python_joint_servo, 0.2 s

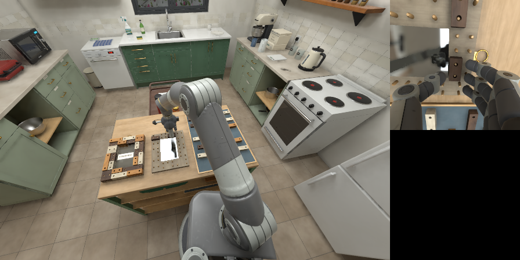R joints -31 46 5 86 -21 53 10, 589 355 66, 4 1 -100, 97 25 5, 36, tips 0 -30 176, 30 29 178, 0 29 178, -30 29 178. Torso joints 831. Base. Camera 16 161 814, 63 3 -78, 4 -100 0
arm.servo_j([-0.536, 0.806, 0.090, 1.501, -0.359, 0.930, 0.176])
arm.gripper.move(0.036)
arm.move_thumb(0.000, -0.030, 0.176)
arm.move_index(0.030, 0.029, 0.178)
arm.move_middle(0.000, 0.029, 0.178)
arm.move_ring(-0.030, 0.029, 0.178)
torso.move(0.831)
base.move(0.000, 0.000, 0.000)

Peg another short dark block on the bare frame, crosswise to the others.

arm.servo_j([-0.483, 0.745, 0.091, 1.570, -0.351, 0.919, 0.138])
arm.gripper.move(0.049)
arm.move_thumb(0.000, -0.037, 0.176)
arm.move_index(0.030, 0.035, 0.178)
arm.move_middle(0.000, 0.036, 0.178)
arm.move_ring(-0.030, 0.036, 0.178)
